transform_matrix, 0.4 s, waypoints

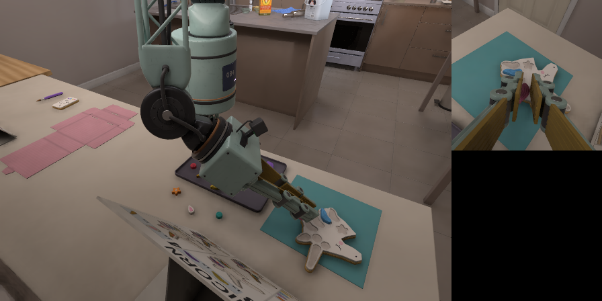R 653 -588 74, 72 30 -63, 45 -89 9, 14. Camera 677 -951 486, -40 67 -62, 86 51 0
matrix: 0.530 0.448 0.720 0.653 0.349 -0.889 0.296 -0.588 0.773 0.094 -0.628 0.074; gripper: 0.014

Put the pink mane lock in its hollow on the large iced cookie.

matrix: 0.751 0.308 0.584 0.665 0.218 -0.951 0.221 -0.586 0.623 -0.038 -0.781 0.082; gripper: 0.009
